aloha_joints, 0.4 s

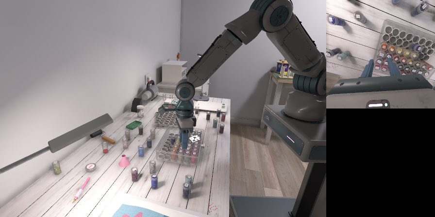R joints -27 47 -20 99 24 39 -15, 581 115 850, 0 0 -100, 15 -99 0, 40. Torso joints 542. Base. Camera 630 804 1276, 4 -93 -37, -100 -5 0
[-0.470, 0.822, -0.353, 1.720, 0.418, 0.679, -0.264, 0.36, 0.542, 0.000, 0.000, 0.000]

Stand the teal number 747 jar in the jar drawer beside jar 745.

[-0.567, 0.838, -0.299, 1.660, 0.347, 0.700, -0.350, 0.36, 0.542, 0.000, 0.000, 0.000]
